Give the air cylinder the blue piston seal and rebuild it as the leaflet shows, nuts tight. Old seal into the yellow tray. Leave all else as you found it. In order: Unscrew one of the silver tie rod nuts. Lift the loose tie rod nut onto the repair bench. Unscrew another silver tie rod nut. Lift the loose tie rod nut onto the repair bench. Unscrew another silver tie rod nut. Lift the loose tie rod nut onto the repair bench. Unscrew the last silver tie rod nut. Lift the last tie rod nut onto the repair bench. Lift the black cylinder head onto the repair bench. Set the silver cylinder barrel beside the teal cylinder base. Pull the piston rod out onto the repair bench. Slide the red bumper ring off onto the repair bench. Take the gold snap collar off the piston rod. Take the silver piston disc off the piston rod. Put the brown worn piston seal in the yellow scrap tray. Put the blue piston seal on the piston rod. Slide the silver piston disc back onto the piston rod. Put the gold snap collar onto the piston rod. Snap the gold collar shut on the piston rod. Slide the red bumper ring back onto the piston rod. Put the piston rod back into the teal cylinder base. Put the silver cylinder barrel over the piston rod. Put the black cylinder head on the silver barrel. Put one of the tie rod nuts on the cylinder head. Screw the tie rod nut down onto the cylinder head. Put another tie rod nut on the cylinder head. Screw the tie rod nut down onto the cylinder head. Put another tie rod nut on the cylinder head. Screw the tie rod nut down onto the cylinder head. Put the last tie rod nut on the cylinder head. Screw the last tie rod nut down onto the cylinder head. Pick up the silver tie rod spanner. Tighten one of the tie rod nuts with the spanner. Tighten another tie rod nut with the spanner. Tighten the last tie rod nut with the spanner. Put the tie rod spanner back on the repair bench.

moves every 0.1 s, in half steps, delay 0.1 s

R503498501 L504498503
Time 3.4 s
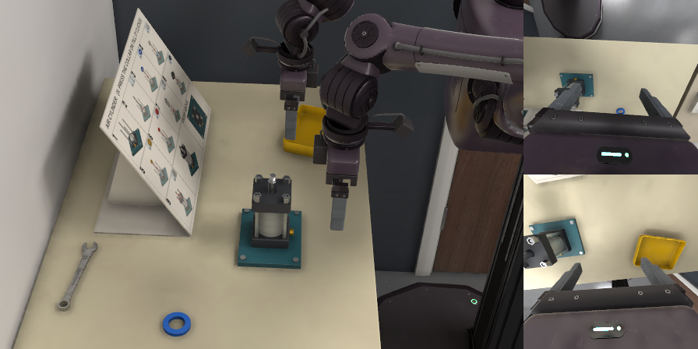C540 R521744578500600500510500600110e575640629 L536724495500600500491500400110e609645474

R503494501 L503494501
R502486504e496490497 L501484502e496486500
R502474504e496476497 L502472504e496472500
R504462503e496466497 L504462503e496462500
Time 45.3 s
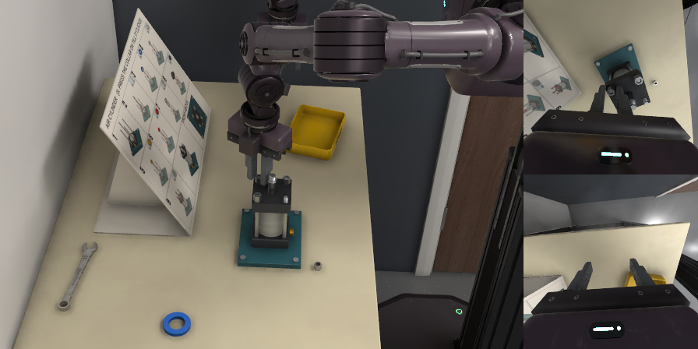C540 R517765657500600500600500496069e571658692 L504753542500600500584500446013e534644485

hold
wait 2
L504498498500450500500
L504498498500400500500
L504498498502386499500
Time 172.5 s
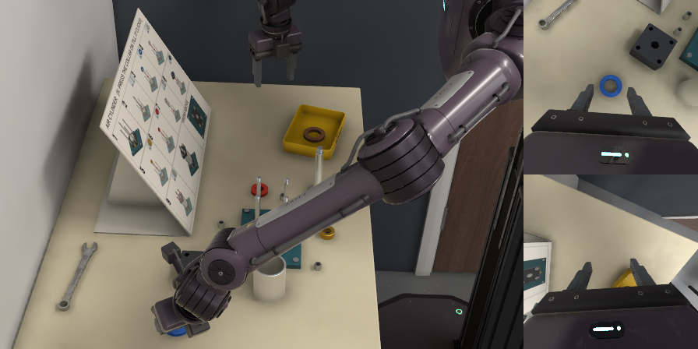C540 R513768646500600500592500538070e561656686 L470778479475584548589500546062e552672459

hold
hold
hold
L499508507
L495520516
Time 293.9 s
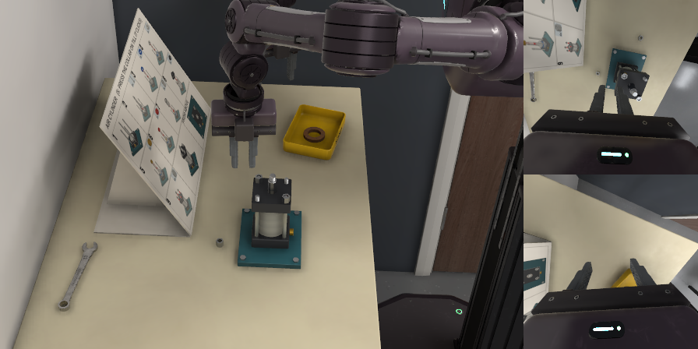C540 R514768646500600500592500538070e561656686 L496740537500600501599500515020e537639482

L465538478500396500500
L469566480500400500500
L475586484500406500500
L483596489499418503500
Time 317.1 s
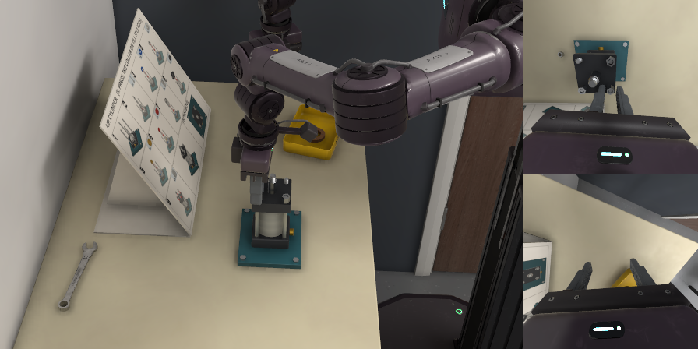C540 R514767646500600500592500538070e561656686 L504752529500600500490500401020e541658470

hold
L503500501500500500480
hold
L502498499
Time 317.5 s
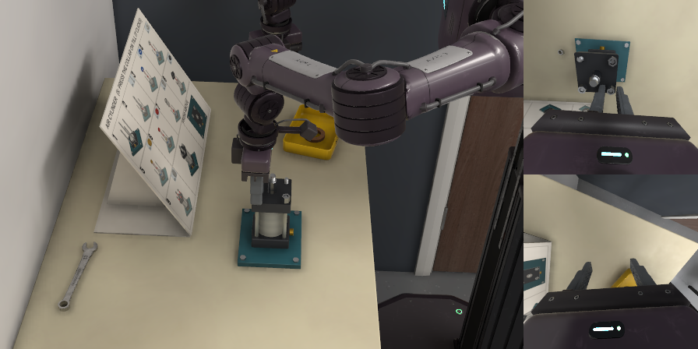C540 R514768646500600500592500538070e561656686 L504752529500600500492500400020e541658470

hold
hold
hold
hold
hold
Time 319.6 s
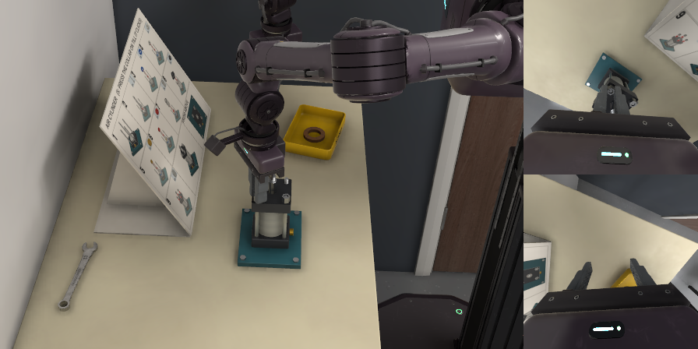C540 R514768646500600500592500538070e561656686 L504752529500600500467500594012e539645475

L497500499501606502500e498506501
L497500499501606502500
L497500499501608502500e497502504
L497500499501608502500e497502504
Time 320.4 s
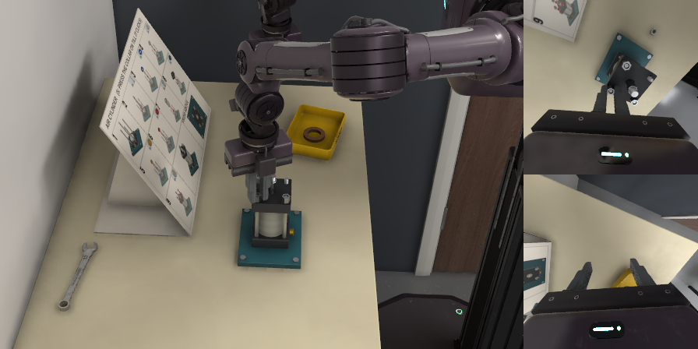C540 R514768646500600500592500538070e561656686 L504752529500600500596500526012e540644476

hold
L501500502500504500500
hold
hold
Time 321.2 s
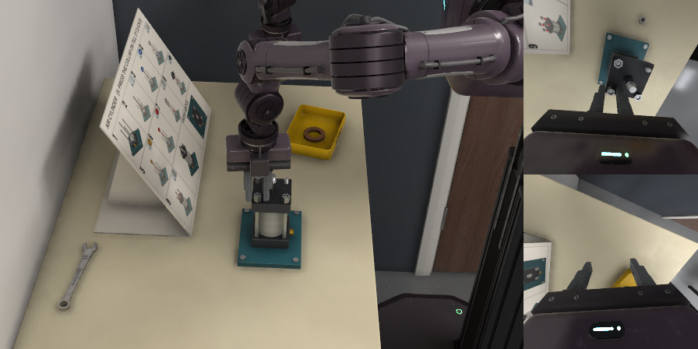C540 R514768646500600500592500538070e561656686 L504753529500600500600500508020e539644476

L504424503500482500500
L510408519501460502500
L518416538500438500500
L526464561499428498500
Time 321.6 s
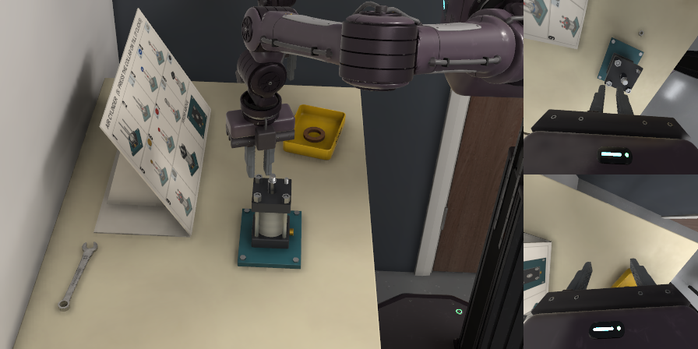C540 R514768646500600500592500538070e561656686 L505737532499600501595501531020e542639474

L533518580500426500500
L531558581500432500500
L528576574500442500500e458548561
L527586563502448499500e464554560
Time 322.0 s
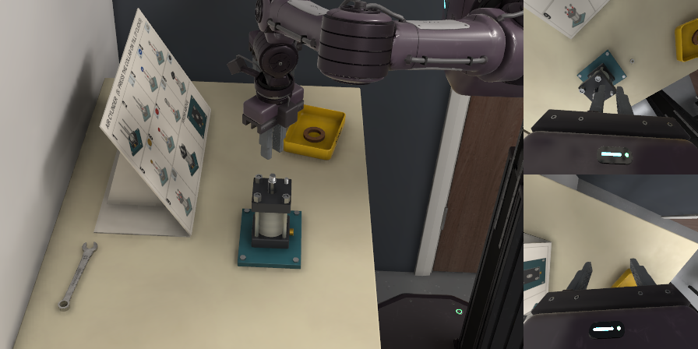C540 R514768646500600500592500538070e561656686 L511742549500600500566500575020e536642483

L526590554500450500500
L524594546501450502500
L520596542501450502500
L514594531501448502500
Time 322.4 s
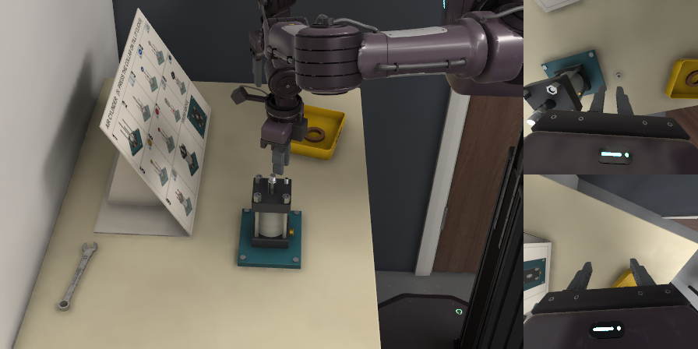C540 R514768646500600500592500538070e561656686 L516763561500600500533500594020e529656496

L509584520501450502500
L506550506501470502500
L504514498503490501500
hold
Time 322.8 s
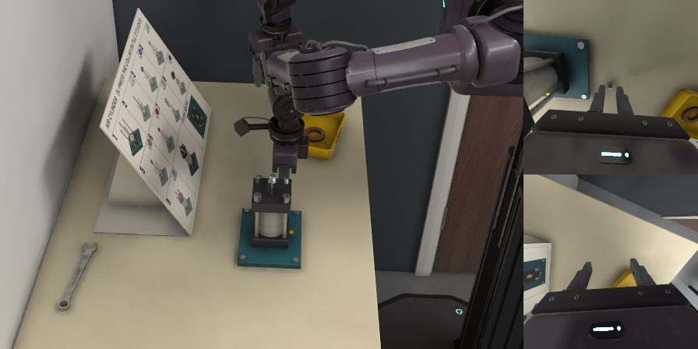C540 R513768646500600500592500538070e561656686 L517778565500600500505500600020e528670502

hold
L502498499
hold
L502506499
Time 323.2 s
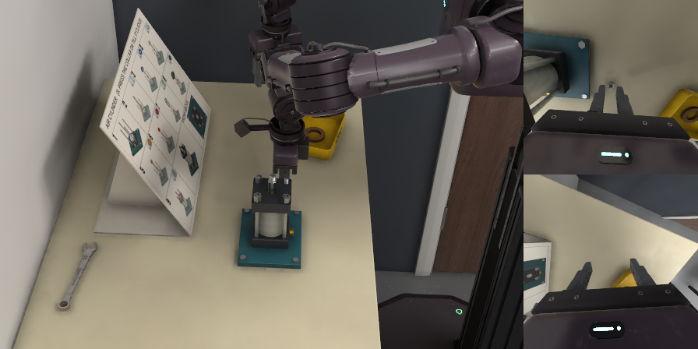C540 R514768646500600500592500538070e561656686 L517778565500600501504499600020e528670502

L502520499
L502530499
L504530498
L503522496
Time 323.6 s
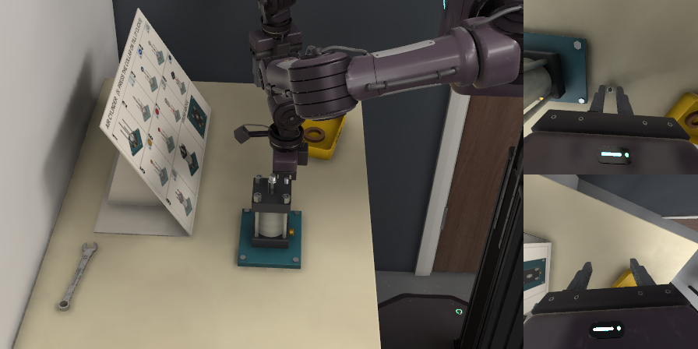C540 R514768646500600500592500538070e561656686 L517783565500600500504500600020e529672503

L502510499
hold
hold
L501498497500500500480
L501498497
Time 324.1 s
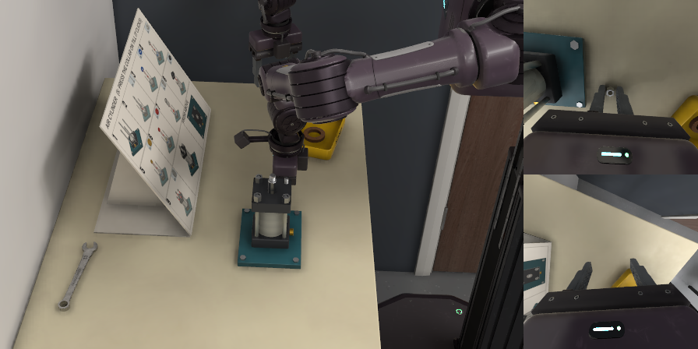C540 R514768646500600500592500538070e561656686 L517785565500600500505500600020e529674504

hold
hold
hold
hold
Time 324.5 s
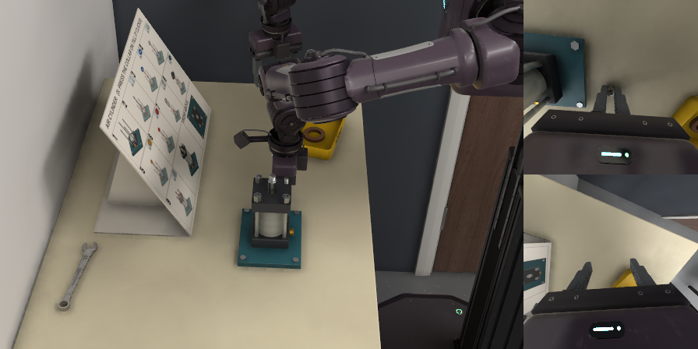C540 R514768646500600500592500538070e561656686 L517785565500600500505500600012e529674504

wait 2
L503470496500482500500
L503440496500458500500e498472483
L503420489500428500500
L502410483500404500500
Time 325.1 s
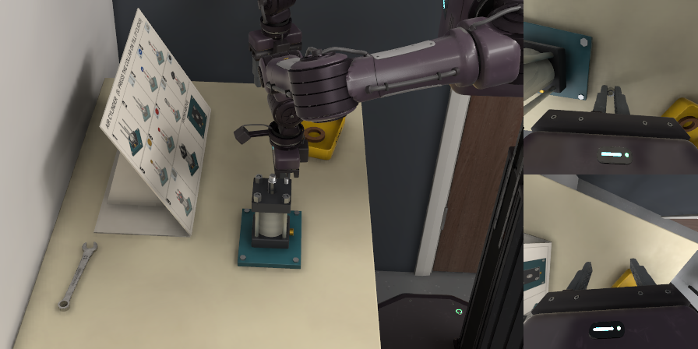C540 R513768646500600500592500538070e561656686 L517779565500600501489499599012e529671501

L502412474499396498500e507476462
L501420468499394498500e505454468
Re496504497 L501430463499394498500e507436471
L502440461499394498500e510438472
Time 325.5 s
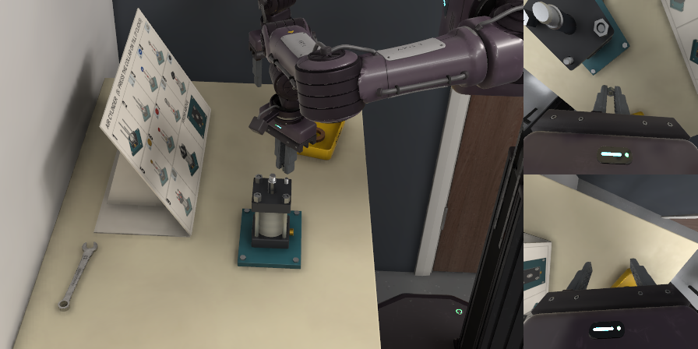C540 R514768646500600500592500538070e561656686 L517760560499600500423499564012e530664492

L503448458500392500500e515442472
L503456458500392500500e517448468
L504466460502394499500e518468470
L504476460502394499500e518478470
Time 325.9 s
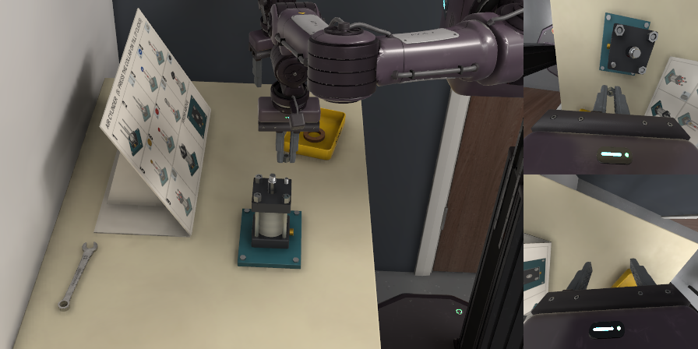C540 R514768646500600500592500538070e561656686 L517748551499600500401499487012e534651485

L503484462499394498500e515486474
L501492468500392500500e513500477
L503502476500392500500e508518477
L502510483500400500500e503524485
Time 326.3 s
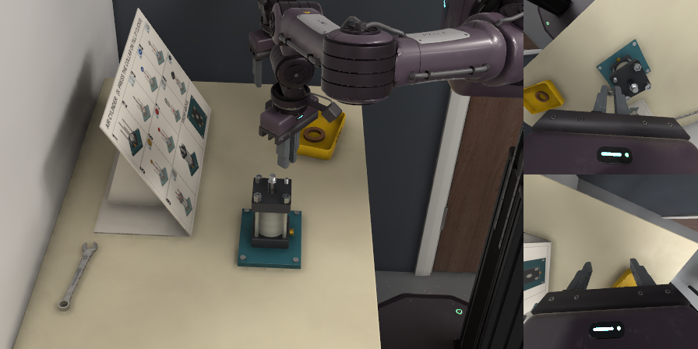C540 R514768646500600500592500538070e561657686 L517744544499600500442500419012e537648478

L502522490500426500500e499524494
L502528495500456500500e496520502
L502518499500480500500
hold
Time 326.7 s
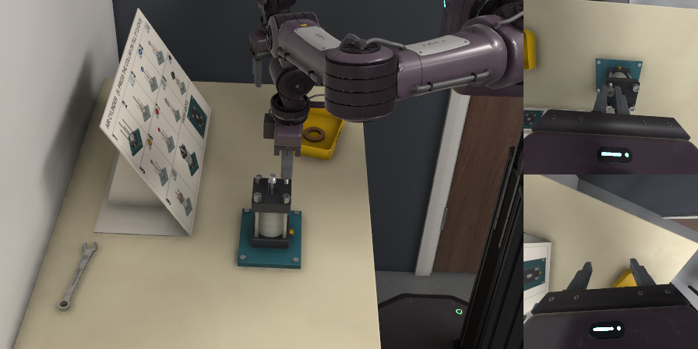C540 R514768646500600500592500538070e561656686 L517749541500600500495500400012e538652476

hold
hold
L504504498
L504510498500498500500
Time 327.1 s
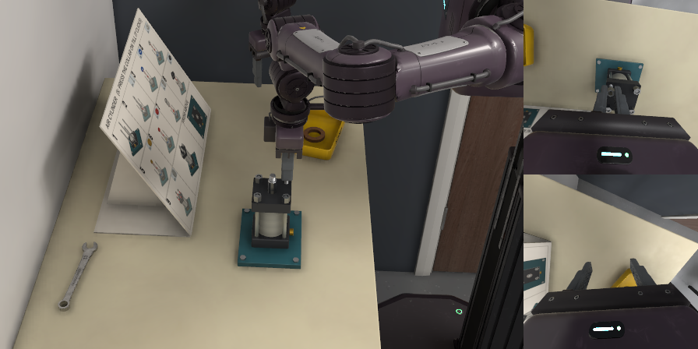C540 R514768646500600500592500538070e561656686 L517749541500600500498500400012e538653476

L504514498
L502514499
hold
hold
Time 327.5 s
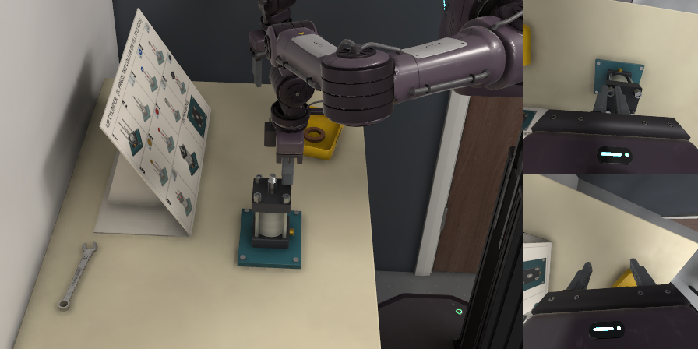C540 R514768646500600500592500538070e561656686 L518752541500600500499500400012e537654476

hold
L502502499501550502500
L502504499501600502500e498484505
L502504499500616500500
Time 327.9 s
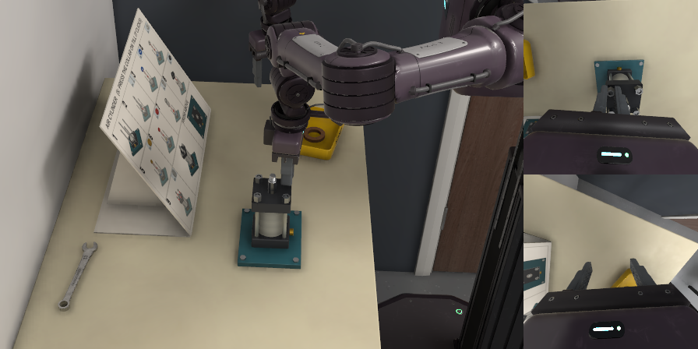C540 R514768646500600500592500538070e561656686 L518752541500600500473500404012e537654476

L502504499500618500500e496478514
L502504499500620500500
L503504501500620500500
L503504501500618500500e496480514
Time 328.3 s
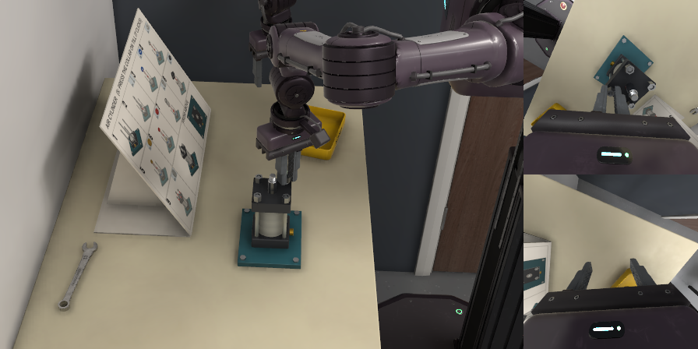C540 R514768646500600500592500538070e561656686 L518752541500600500408500461012e537649478

L503504501500618500500
L504504500500620500500e496476518
L504504500501618502500
L504504500501618502500
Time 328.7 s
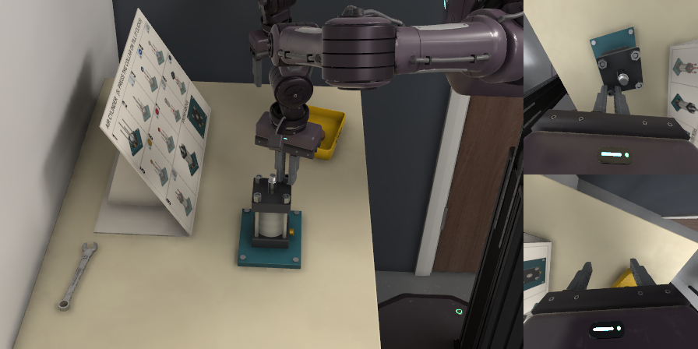C540 R514768646500600500592500538070e561656686 L517752541500600500412500548012e537644481

L504504500500620500500e498496508
L506504499500620500500
L506504499500618500500e497504504
L506504499500618500500
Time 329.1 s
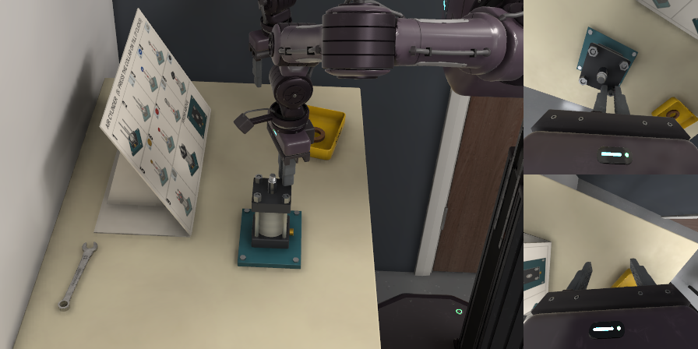C540 R514768646500600500592500538070e561657686 L517752541500600500483500599012e537641482

L506504499500618500500e497508499
L506504499500620500500
L506504499500620500500e497508499
L505504497500618500500
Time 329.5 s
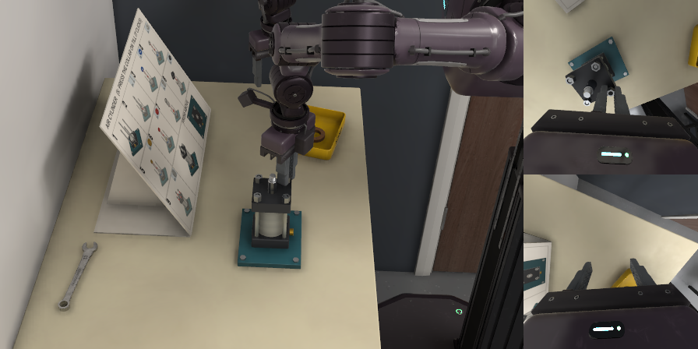C540 R514768646500600500592500538070e561656686 L517752541500600500567500575012e537641483

L505504497500618500500e498504501
L505504497500620500500e498504501
L505504497500618500500e498506501
L504504495500618500500e497504504
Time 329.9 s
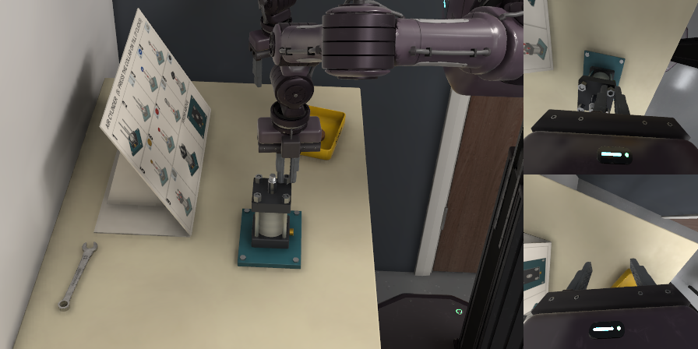C540 R514768646500600500592500538070e561656686 L517752542499600500600501495012e537641482

L504504495500610500510
L503504496498570501508
hold
L503502496500504500500
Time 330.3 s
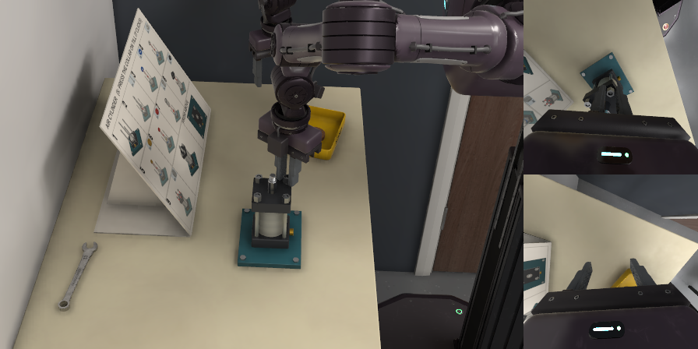C540 R514768646500600500592500538070e561656686 L518753541499600500577501436022e537640483

L504498498500492500500
L504498498500454500500
L504498498500414500500
L502498499500394500500
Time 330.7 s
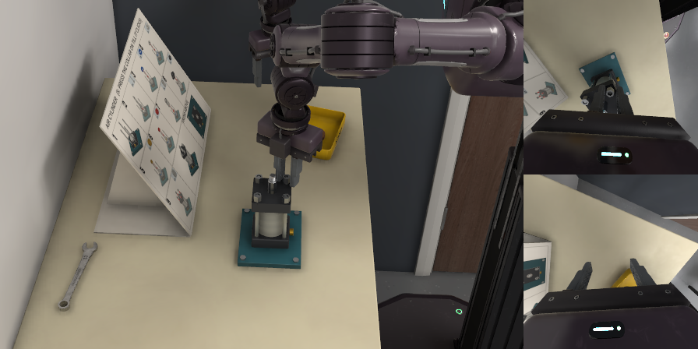C540 R514768646500600500592500538070e561656686 L518753541500600500590500456020e537641483

L502498499500390500500
L501498497500392500500
L504498498500392500500e500520491
L504500498500390500500
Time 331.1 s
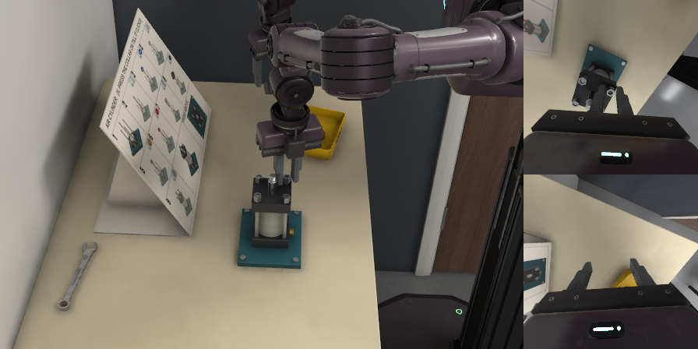C540 R514768646500600500592500538070e561656686 L518753541500600500593500537020e537647479

L502498499501390502500
L502498499501392502500e501518493
L502498499500392500500
L502500499500390500500
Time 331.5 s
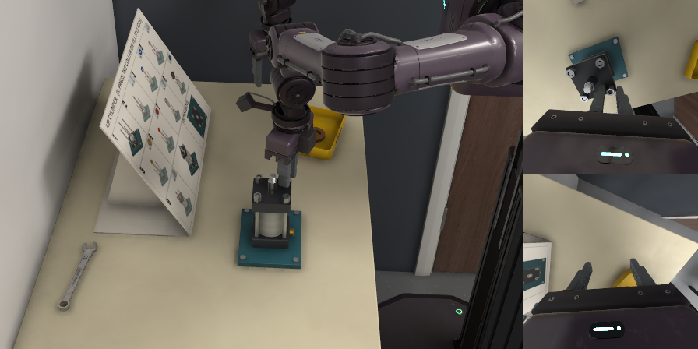C540 R514767646500600500592500538070e561656686 L518752541500600500534500594020e537651477

L502500499500390500500
L502498499500392500500e500512496
L502498499500392500500
L504498498500390500500
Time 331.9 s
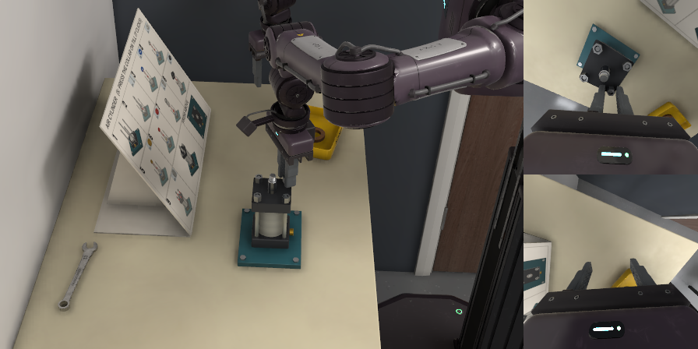C540 R514768646500600500592500538070e561656686 L518752541500600500453500588020e537655476

L504498498500390500500e499500503
L504498498500392500500e498492501
L502498499500392500500
L502500499500390500500e498498501
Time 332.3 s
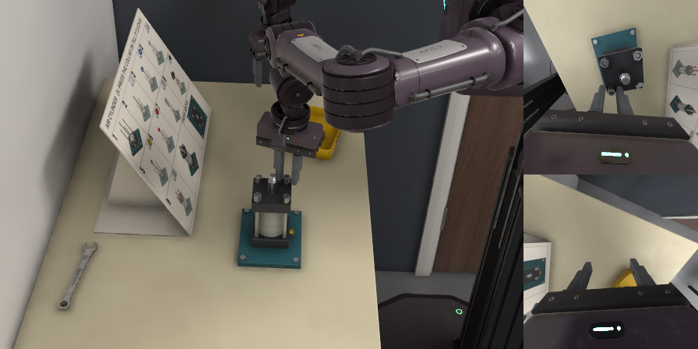C540 R514767646500600500592500538070e561656686 L518752541500600500403500525020e538656476

L504500498500398500480e497490504
L502496499500438500500
hold
L502500499
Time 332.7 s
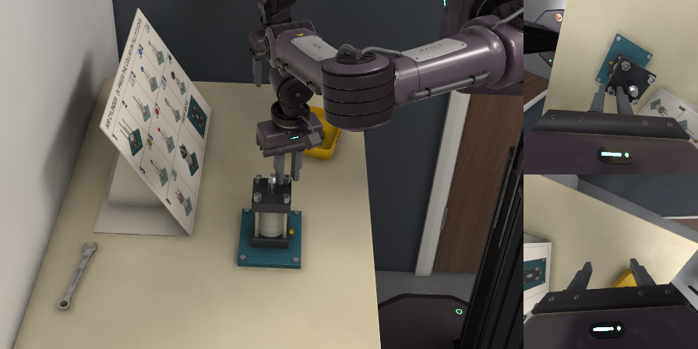C540 R514768646500600500592500538070e561656686 L518752541500600500406500466020e538656476

L502500499501500502500
hold
L504500500500500500500
hold
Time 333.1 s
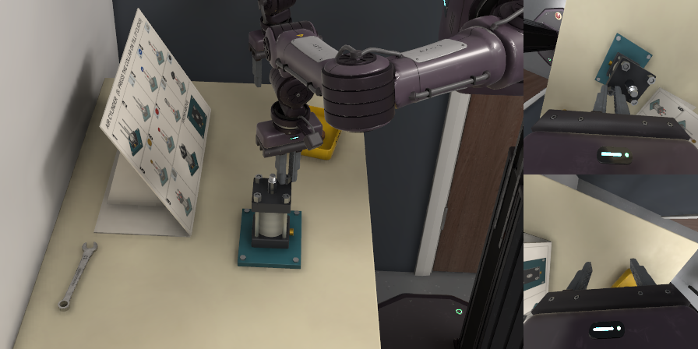C540 R514768646500600500592500538070e561656686 L517752541499600500406499466012e538656475

hold
L504500500500550500500
L504500500500600500500
L504500500500616500500e497480511
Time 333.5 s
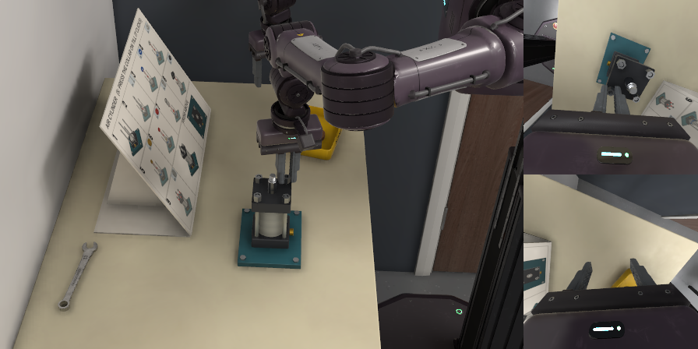C540 R514768646500600500592500538070e561656686 L517752541499600500400499491012e538655476

L504500500500618500500
L504500500500618500500
L504500500500620500500e496478514
L504500500500620500500
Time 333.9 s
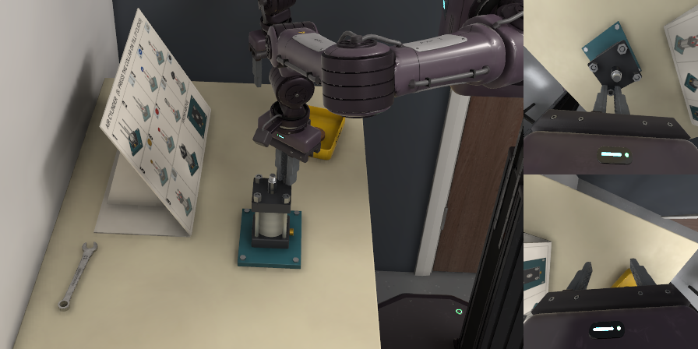C540 R514768646500600500592500538070e561656686 L517752541500600500431499572012e537651477

L504500500500618500500
L506500499500618500500e497476515
L506500499500618500500
L506500499498618501500
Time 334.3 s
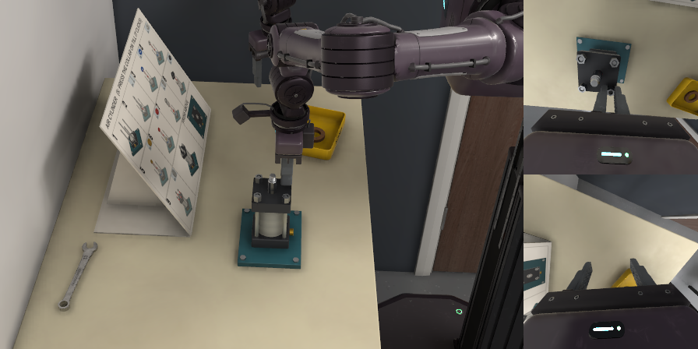C540 R514768646500600500592500538070e561656686 L517752541500600501514500599012e537646479

L505500497498618501500
L505500497500618500500
L505500497500618500500e498492510
L505500497500618500500
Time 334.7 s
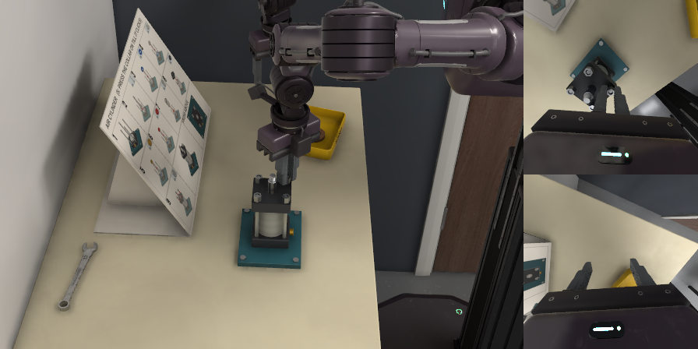C540 R514768646500600500592500538070e561656686 L517752541499600500586500551012e537641482

L505500497500618500500e497504504
L505500497498618501500
L504500498498618501500e496508502
L504500498498618501500
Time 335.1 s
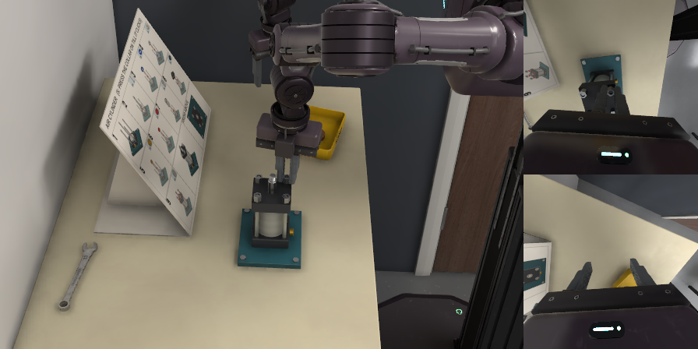C540 R513768646500600500592500538070e561656686 L517752541499600500594501465012e537640482

L504500498500610500510
L504500498500568500508
hold
L504500498500504500500
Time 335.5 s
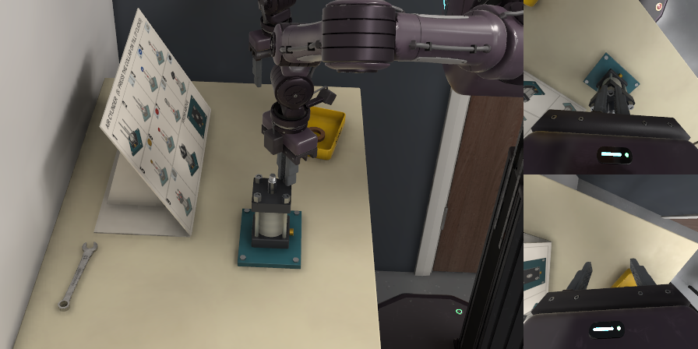C540 R514768646500600500592500538070e561656686 L518752541500600500554500416018e537639483

L501498497500492500500
L501498497500450500500
L502498499500408500500
L502500499500390500500
